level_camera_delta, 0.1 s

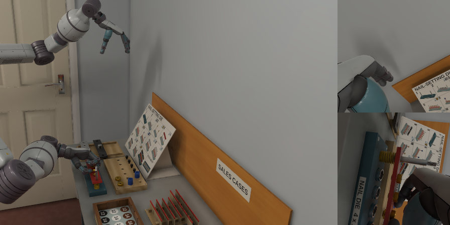R -317 814 1405, 76 46 -46, 54 -3 84, 13, tips 23 35 134, 26 81 135, 9 54 93. L -279 300 1807, 0 100 0, -89 0 -45, 119, tips 22 14 152, 30 -130 154, 6 -130 154. Base. Camera 888, 2 34 94, 100 -5 0

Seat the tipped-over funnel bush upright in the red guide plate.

R500495500500500500502t501498500i499500501m500500500 L500500500 B500500500
